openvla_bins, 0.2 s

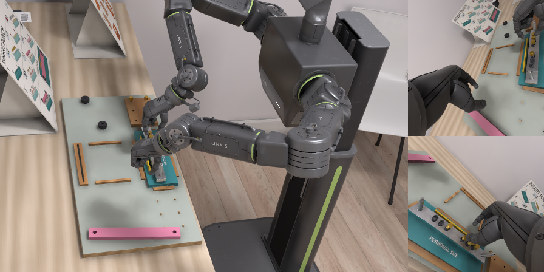R -149 -14 1746, -17 77 61, -95 4 -31, 11, tips 13 23 105, 13 56 106, 5 37 61, -8 34 54, -18 33 49. L -151 81 1533, -14 77 62, 90 37 -25, 18, tips 12 -18 104, 13 -60 106, 6 -37 62, -9 -34 55, -18 -33 50. Base. Camera 1208, 14 -77 -62

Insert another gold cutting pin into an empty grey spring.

116 103 154 129 131 127 35 128 128 128 128 128 127 128 128 128 128 128 128 128 128 128 128 128 128 128 128 128 57 128 128 128 128 128 128 128 128 128 128 128 128 128 128 128 128 128 128
